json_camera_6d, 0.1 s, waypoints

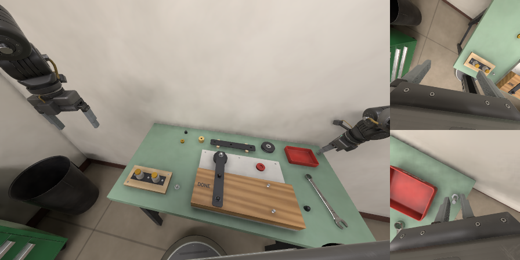R 692 104 696, -12 53 84, 88 -33 34, 24. L -416 -18 461, 0 71 70, 100 -5 5, 110. Base. Camera 1455, 0 -71 -70
{"right": {"position": [0.692, 0.104, 0.696], "rotation": [-0.458, -0.781, 0.425, 0.880, -0.331, 0.340], "gripper": 0.024}, "left": {"position": [-0.416, -0.018, 0.461], "rotation": [-0.075, -0.698, 0.712, 0.997, -0.053, 0.053], "gripper": 0.110}, "base": [0.000, 0.000, 0.000]}

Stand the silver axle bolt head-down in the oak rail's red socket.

{"right": {"position": [0.692, 0.104, 0.696], "rotation": [-0.458, -0.781, 0.424, 0.880, -0.332, 0.339], "gripper": 0.024}, "left": {"position": [-0.416, -0.018, 0.462], "rotation": [-0.075, -0.698, 0.712, 0.997, -0.053, 0.053], "gripper": 0.110}, "base": [0.000, 0.000, 0.000]}
